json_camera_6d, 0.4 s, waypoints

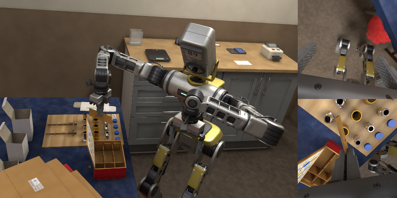R -236 70 1450, -11 85 51, 46 -41 79, 2. L 139 180 1177, -11 86 50, -80 -38 47, 110. Base. Camera 995, 11 -86 -50
{"right": {"position": [-0.236, 0.070, 1.450], "rotation": [-0.882, -0.322, 0.346, 0.458, -0.407, 0.790], "gripper": 0.002}, "left": {"position": [0.139, 0.180, 1.177], "rotation": [-0.591, 0.352, -0.726, -0.800, -0.376, 0.468], "gripper": 0.110}, "base": [0.000, 0.000, 0.000]}

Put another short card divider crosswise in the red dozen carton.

{"right": {"position": [-0.183, 0.156, 1.354], "rotation": [-0.994, -0.100, -0.041, 0.016, -0.506, 0.862], "gripper": 0.000}, "left": {"position": [0.139, 0.180, 1.177], "rotation": [-0.591, 0.352, -0.726, -0.800, -0.377, 0.468], "gripper": 0.110}, "base": [0.000, 0.000, 0.000]}
